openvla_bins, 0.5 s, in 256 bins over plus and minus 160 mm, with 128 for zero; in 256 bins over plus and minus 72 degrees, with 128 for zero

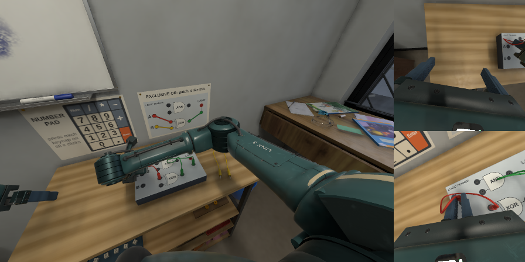R -228 144 520, -11 24 96, 99 -8 13, 10. L -429 170 327, -7 42 90, 99 -7 11, 110. Base. Camera 1289, 0 -81 -58

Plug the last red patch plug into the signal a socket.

129 140 135 129 127 129 0 128 128 128 128 128 128 255 128 128 128
